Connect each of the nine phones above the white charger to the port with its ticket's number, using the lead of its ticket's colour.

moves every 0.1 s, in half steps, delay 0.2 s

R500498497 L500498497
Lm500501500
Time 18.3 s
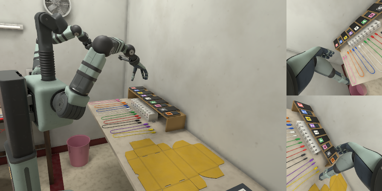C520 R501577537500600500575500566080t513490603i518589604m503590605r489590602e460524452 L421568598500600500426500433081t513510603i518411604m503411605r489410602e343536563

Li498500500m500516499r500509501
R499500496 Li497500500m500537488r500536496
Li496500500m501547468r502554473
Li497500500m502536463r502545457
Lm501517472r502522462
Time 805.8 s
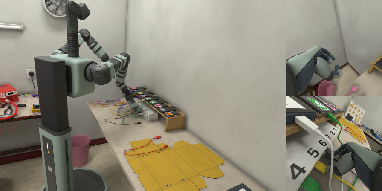C520 R503659584532594513542498409013t515521591i514556591m506537562r492534556e473555578 L445615668546587519537500407011t514477590i515444592m505464562r492466555e394522613

R494504495e496518504
R496508496503498497500e507520501
hold
R500502497500500500500
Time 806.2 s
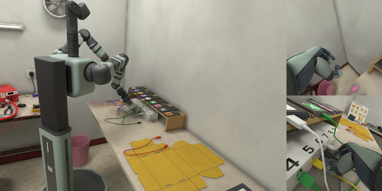C520 R501660584541588521545500411012t514522591i514556591m506537562r492534556e470557580 L445614668546587519537500407011t514477590i515444592m505464562r492466555e394522613

hold
hold
R500500494t499504500i500497501
R500500492t500505500i501496501
R500500492i501495500
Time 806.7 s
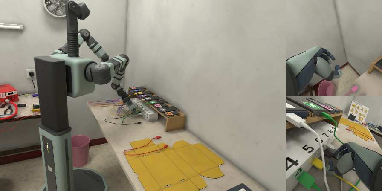C520 R501660584541588521545500411012t515522591i514556591m506537562r492534556e471558580 L445615668546587519537500407011t514477590i515444592m505464562r492466555e394522613

Ri501494499
Rt499503499
Ri500497500
R500498500t500502500
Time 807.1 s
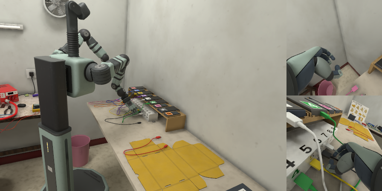C520 R501661583541589521545500411004t515526591i515550591m506537562r492534556e471558579 L445615668546587519537500407011t514477590i515444592m505464562r492466555e394522613

R501498501t500502500
R503498503500504500500t500499500
R504498504500508500500t500503498i501496498m500500499r500500499
R507498504500508500500t501507496i501492496m500500497r500500497
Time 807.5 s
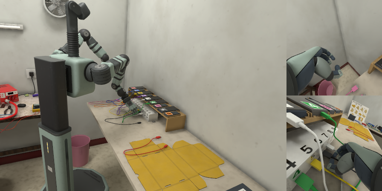C520 R501660583542588521545500411001t515529591i515548592m506537562r492534556e471558579 L445615668546587519537500407011t514477590i515444592m505464562r492466555e394522613

R509500502501508499500t502510495i502491494
R512498505501510499500t501506498i501493497m500500497
R513498506501510499500t501504499i501495499m500500497r500500498
R516498506501508499500t501503499r500500498
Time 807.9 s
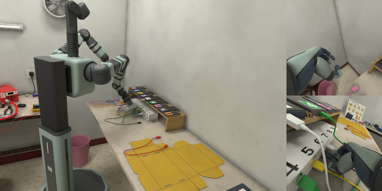C520 R502661584543589518539500408000t514532588i516545589m506537559r492534553e471559579 L445614668546587519537500407011t514477590i515444592m505464562r492466555e394522613

R517498508501508499500t501502500i500496500m500500497r500500498
R522498509501508499500t501501500i500497500r500500498
R522498509501508499500t501500500i500498500m500500498r500501498
R520498507501506499500t501500500i500498500
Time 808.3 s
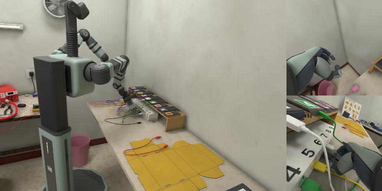C520 R502661584543589515533500406000t514532589i516545590m506537556r492534551e472560579 L445614668546587519537500407011t514477590i515444592m505464562r492466555e394523613

R514498505m500500501r500501500
R511498502501492499500i500499501m500500502r500500502
R506498500501486499500t501499501m500500503
R501498496501484499500m500500503r500500502
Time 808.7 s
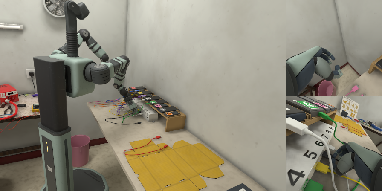C520 R503661584544589514530500405000t513531589i516545591m506537555r492535549e472561579 L445614668546587519537500407011t514477590i515444592m505464562r492466555e394523613

R497498495500484500500r500500502
Rt501500500m499500502
R497500497
Rm500500502r500500501
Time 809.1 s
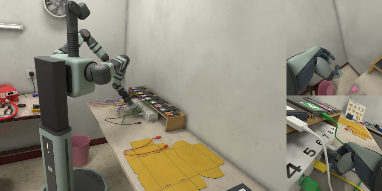C520 R503660584543588519541500409000t514530590i516545592m506537558r492535552e471559579 L445615668546587519537500407011t514477590i515444592m505464562r492466555e394523613

hold
hold
hold
R497500497r500499501
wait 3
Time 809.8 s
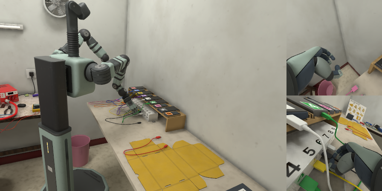C520 R502661584542588519541500409000t515530590i516545592m506536560r492534554e471559579 L445615668546587519537500407011t514477590i515444592m505464562r492466555e394522613

Ri500501500
Rt500497500i500504500m500500501
Rt500494501i499509500m500500502r500500501
Rt500493501i499510500
Rt500494500i499507500
hold
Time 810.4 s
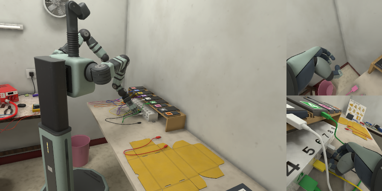C520 R502661584542589519541500409001t515529590i516547592m506536561r492534554e471559579 L445615668546587519537500407011t514477590i515444592m505464562r492466555e394522613

Rt499495500i499504500
hold
R497494497t499494502i499504501
R488484495
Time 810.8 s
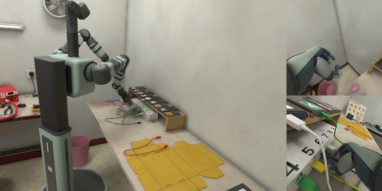C520 R502660584542588519541500409007t515525589i515554591m506536562r492534555e471559579 L445614668546587519537500407011t514477590i515444592m505464562r492466555e394522613

R485466489
R489448482t501500500i500499500
R495432479500498500500t500502500
R496420478499498501500t500503500
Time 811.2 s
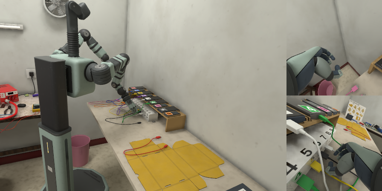C520 R500657583542589519542500409014t514520591i514558592m506536562r492534555e471555579 L445615668546587519537500407011t514477590i515444592m505464562r492466555e394522613

R497418479495494509500t500502500
R496424480492486517500
R492430485488482522500
R487432488486480522500
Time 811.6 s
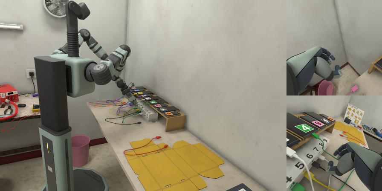C520 R499640579539590519544500410012t514522591i514557592m506536562r492534555e473539573 L445615668546587519537500407011t514477590i515444592m505464562r492466555e394522613

R478436494486480522500
R472442502487482521500
R469450505487484518500
R472460504488486513500
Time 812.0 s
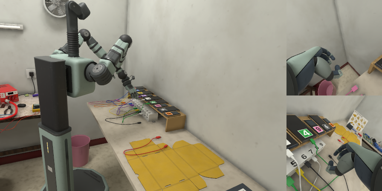C520 R496626576521597515557500418011t514523591i514557592m506536562r492534555e474523562 L445615668546587519537500407011t514477590i515444592m505464562r492466555e394522613

R480474504492490509500
hold
R499498499
hold
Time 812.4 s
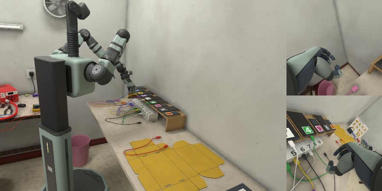C520 R490617577510599508565500424011t514523591i514557592m506536562r492534555e471517557 L445615668546587519537500407011t514477590i515444592m505464562r492466555e394522613

hold
B500500496
B500500482
B500500464
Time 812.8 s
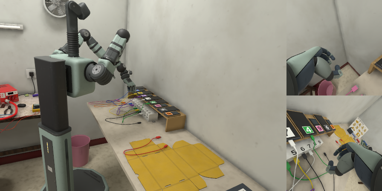C520 R490617577509599508566500424011t514523591i514557592m506536562r492534555e471516557 L445615668546587519537500407011t514477590i515444592m505464562r492466555e394522613

B499500449
B499500442
B499500441
B500500447
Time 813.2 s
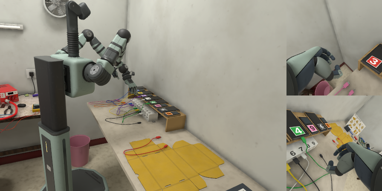C520 R494617568510599507558500418011t514523591i514557592m506536562r492534555e473516549 L459615662548587514528500404011t514477590i515444592m505464562r492466555e402522613

B500500460
B500500478
hold
hold
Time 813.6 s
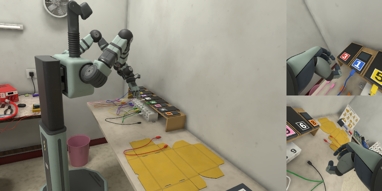C520 R500617550511599505544500410011t514523591i514557592m506536562r492534555e476516535 L480614649549587507512501401011t514477590i515444592m505464562r492466555e416522610

hold
hold
hold
R499516497
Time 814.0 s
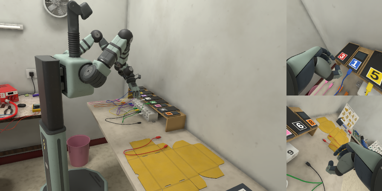C520 R500617550511599505543500410011t514523591i514557592m506536562r492534555e476516534 L481615649549587506511500401011t514477590i515444592m505464562r492466555e417522610

R501534498
R503552499
R503568499
R503584499
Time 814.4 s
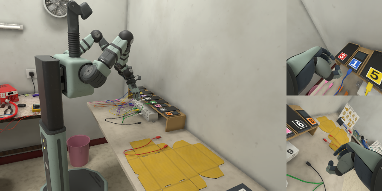C520 R500621549511599505543500410011t514523591i514557592m506536562r492534555e478519536 L481614649549587506511500401011t514477590i515444592m505464562r492466555e417522610

R503594499
R501594498500498500500
R501586498
R499574497
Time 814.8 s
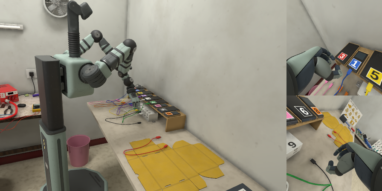C520 R501639550511599505543500410011t514523591i514557592m506536562r492534555e483532545 L481615649549587506511500401011t514477590i515444592m505464562r492466555e417522610

R499560497
R498544499
R498532499
R498516499
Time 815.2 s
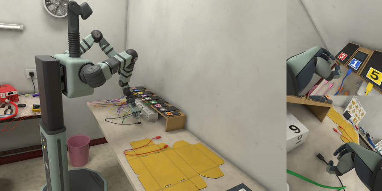C520 R502654549511599505544499410011t514523591i514557592m506536562r492534555e485547551 L481615649549587506511500401011t514477590i515444592m505464562r492466555e417522610

hold
hold
hold
hold
hold
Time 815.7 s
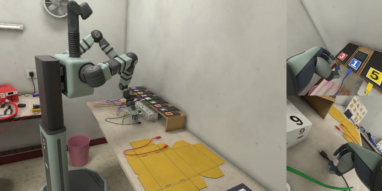C520 R502660550511599505544500410011t514523591i514557592m506536562r492534555e485551553 L481615649549587506511500401011t514477590i515444592m505464562r492466555e417522610

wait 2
R506500501500504500500
R516504504500506500500
R521512504500508500500
R521516504500508500500
R510516503500506500500
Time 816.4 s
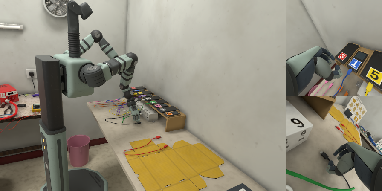C520 R503661550511599505542500409011t514523591i514557592m506536562r492534555e486552552 L481615649549587506511500401011t514477590i515444592m505464562r492466555e417522610

R502512501
R498510499
R498508499
R499506497
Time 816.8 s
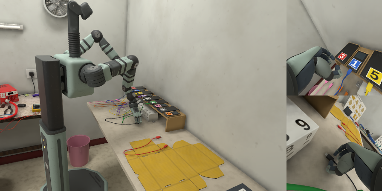C520 R506664551511599504538500407011t514523591i514557592m506536562r492534555e487555552 L481615649549587506511500401011t514477590i515444592m505464562r492466555e417522610

R499504497
hold
hold
Rt500502500i500496500
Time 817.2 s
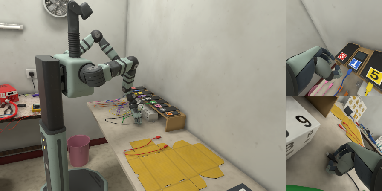C520 R506666551511599504538500407011t514523591i514557592m506536562r492534555e487557553 L481615649549587506511500401011t514477590i515444592m505464562r492466555e417522610

R498500499t501504500i501495500
Ri501495500
Rt500503500i501495500
Rt500502500i501495500
Rt500502500i501495500
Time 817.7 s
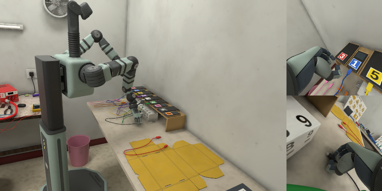C520 R506666551511599504538500407006t515526591i515552592m506536562r492534555e487557553 L481615649549587506511500401011t514477590i515444592m505464562r492466555e417522610

Rt500498500i500499500
Rt500501498i500498498m500500499r500500499
Rt500503498i500496497m500500497r500500497
hold
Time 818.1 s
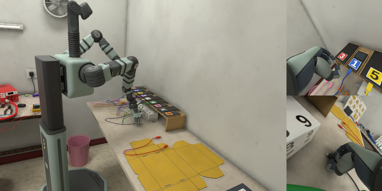C520 R506666551511599504538500407003t515527591i516548592m506536562r492534555e487557553 L481615649549587506511500401011t514477590i515444592m505464562r492466555e417522610

Rt501505499i501496499m500500497
Rm500500497r500500498
Ri501495498r500500498
Rm500500497r500500498
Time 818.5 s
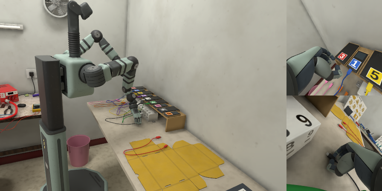C520 R506666551511599504538500407002t515527590i515548591m506537559r492534552e487557553 L481615649549587506511500401011t514477590i515444592m505464562r492466555e417522610

Rr500500498
hold
Rm500500498r500501498
hold
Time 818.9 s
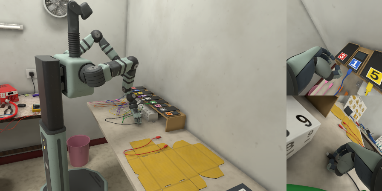C520 R506666551511599504538500407002t515527590i516548592m506537556r492534550e487557553 L481615649549587506511500401011t514477590i515444592m505464562r492466555e417522610

hold
R502482496t500507497i501493496m500501499r500501499
R505462494t501509496i502491495
R513442491499498502500t501510496m500501499r500501499
R523428485497496505500i501490495r500501499
